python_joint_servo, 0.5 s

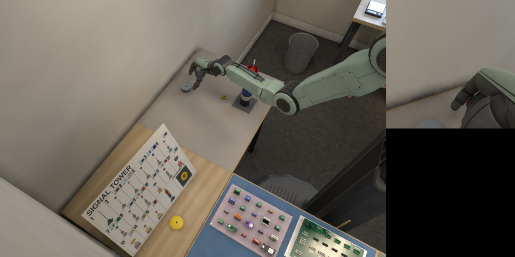R joints 21 22 59 -1 -37 40, 733 -206 70, 33 27 -90, 63 -78 0, 53, tips 19 7 148, 19 105 150, 8 53 90, -13 49 79. Torso joints 789. Base. Camera 264 647 1178, 25 -46 -85, -88 -47 -1
arm.servo_j([0.359, 0.388, 1.025, -0.024, -0.649, 0.697])
arm.gripper.move(0.053)
arm.move_thumb(0.019, 0.007, 0.148)
arm.move_index(0.019, 0.105, 0.150)
arm.move_middle(0.008, 0.053, 0.090)
arm.move_ring(-0.013, 0.049, 0.079)
torso.move(0.789)
base.move(0.000, 0.000, 0.000)

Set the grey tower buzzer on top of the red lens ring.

arm.servo_j([0.328, 0.465, 0.807, -0.074, -0.510, 0.765])
arm.gripper.move(0.042)
arm.move_thumb(0.019, 0.015, 0.148)
arm.move_index(0.020, 0.097, 0.150)
